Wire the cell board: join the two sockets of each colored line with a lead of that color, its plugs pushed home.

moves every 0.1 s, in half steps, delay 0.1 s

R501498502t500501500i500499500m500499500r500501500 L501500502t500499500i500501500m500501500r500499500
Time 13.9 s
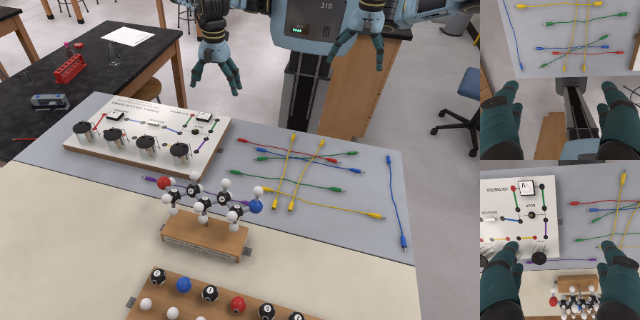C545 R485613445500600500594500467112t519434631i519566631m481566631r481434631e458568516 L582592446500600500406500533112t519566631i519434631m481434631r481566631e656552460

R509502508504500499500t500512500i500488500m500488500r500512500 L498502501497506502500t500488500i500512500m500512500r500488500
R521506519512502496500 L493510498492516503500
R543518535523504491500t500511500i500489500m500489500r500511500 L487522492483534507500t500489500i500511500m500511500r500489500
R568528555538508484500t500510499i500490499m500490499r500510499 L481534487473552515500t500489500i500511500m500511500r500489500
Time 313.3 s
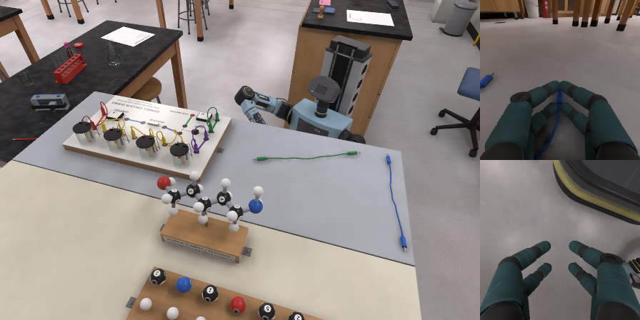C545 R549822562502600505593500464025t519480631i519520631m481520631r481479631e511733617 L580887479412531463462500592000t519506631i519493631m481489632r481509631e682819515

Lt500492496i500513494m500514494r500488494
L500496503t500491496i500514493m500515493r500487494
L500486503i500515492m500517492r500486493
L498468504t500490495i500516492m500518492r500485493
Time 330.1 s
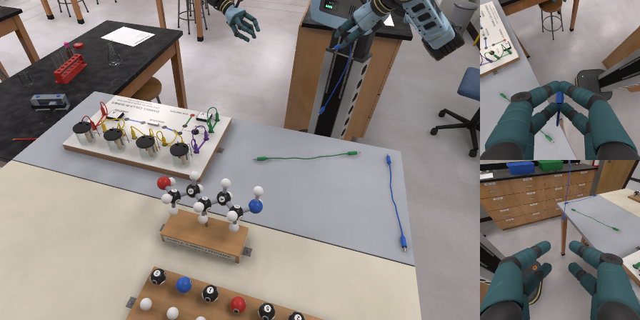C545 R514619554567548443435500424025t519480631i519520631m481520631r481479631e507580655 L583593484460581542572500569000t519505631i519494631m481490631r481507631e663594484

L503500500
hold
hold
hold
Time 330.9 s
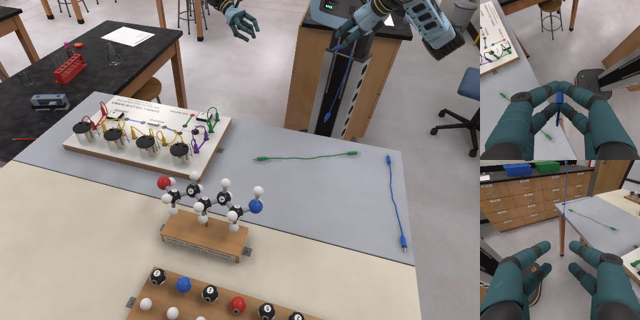C545 R514619554566547442434500425025t519480631i519520631m481520631r481479631e508581656 L584593483460581543572500569000t519505631i519494631m481490631r481507631e663594483

R503498500
R503498500 L504500502
hold
hold
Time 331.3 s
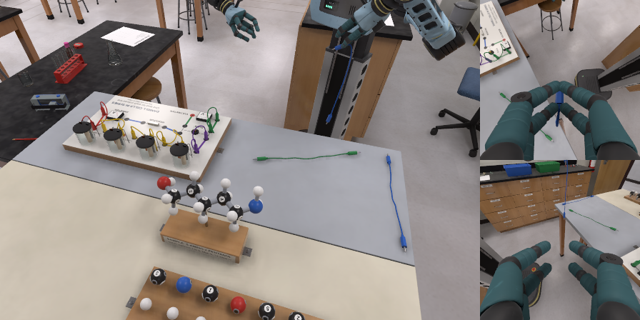C545 R514619554566547442434500425025t519480631i519520631m481520631r481479631e508581656 L584593484460581543572500569000t519505631i519494631m481490631r481507631e663594483

hold
hold
hold
hold
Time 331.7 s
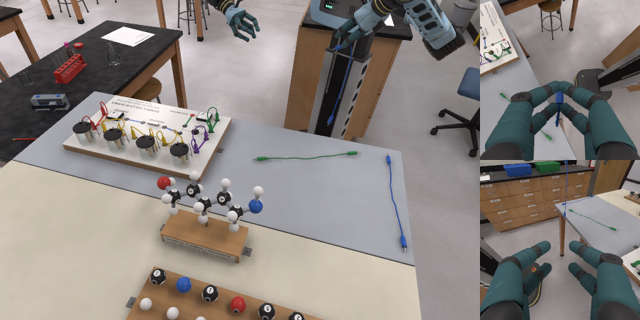C545 R514619554566547442434500425025t519480631i519520631m481520631r481479631e508581656 L584594484460581543572500569000t519505631i519494631m481490631r481507631e663594483

B503500502
B511499506
B520498512
B529497517
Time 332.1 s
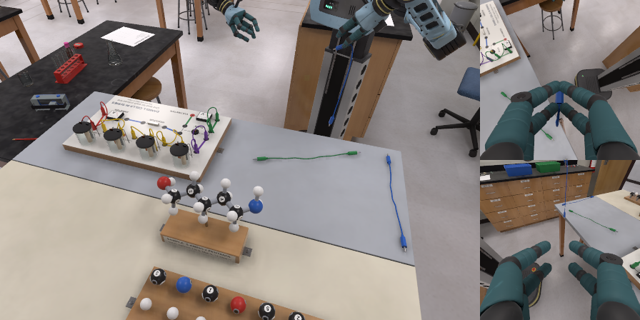C545 R514618551567547442434500424025t519480631i519520631m481520631r481479631e506581653 L584593482459581542572500570000t519505631i519494631m481490631r481507631e663594482

B536496522
B543496526
B548496529
B552495531
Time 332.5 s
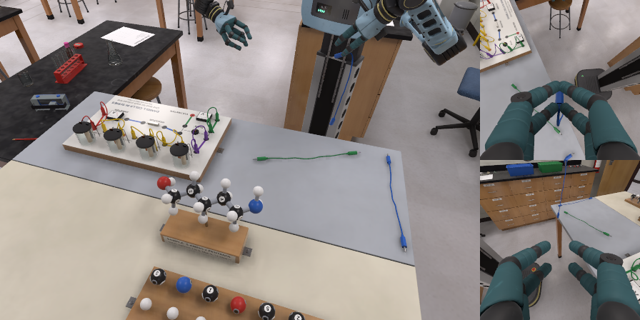C545 R505619531571547447440500420025t519480631i519520631m481520631r481479631e492581635 L580594467457581539567500575000t519505631i519494631m481490631r481507631e659594475

B553495532
B554495533
B554495532
L504498502 B552496531
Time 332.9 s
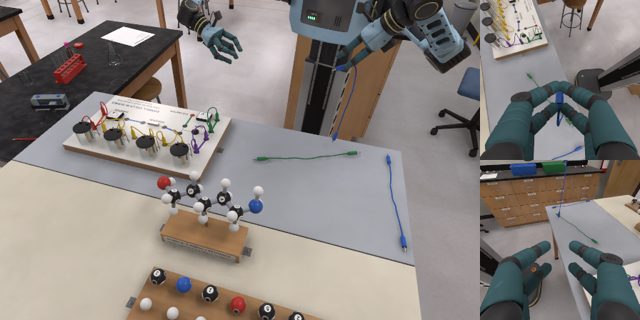C545 R496619503575547454448500415025t519480631i519520631m481520631r481479631e474581607 L577594447453581535559500581000t519505631i519494631m481490631r481507631e656594462

B547496529
B541496526
B535496521
B528497516
